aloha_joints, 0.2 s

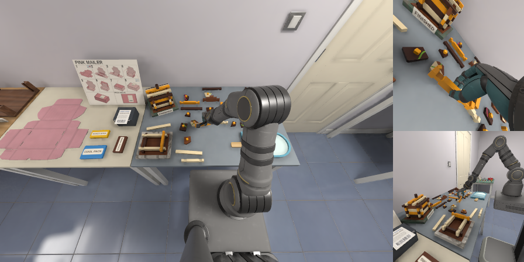R joints -3 27 11 124 30 -10 -32, 481 106 82, 0 0 -100, 98 19 0, 10, tips 13 27 104, 18 49 106, 4 50 105. Torso joints 587. Base. Head 0 58. Camera 8 159 744, 53 0 -85, 0 -100 0
[-0.046, 0.479, 0.190, 2.170, 0.525, -0.174, -0.550, 0.12, 0.013, 0.027, 0.104, 0.018, 0.049, 0.106, 0.004, 0.050, 0.105, 0.587, 0.000, 0.000, 0.000, 0.000, 1.014]

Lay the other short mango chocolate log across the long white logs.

[-0.070, 0.452, 0.272, 2.172, 0.453, -0.130, -0.573, 0.00, 0.013, 0.037, 0.102, 0.018, 0.044, 0.104, 0.004, 0.048, 0.105, 0.587, 0.000, 0.000, 0.000, 0.000, 1.013]
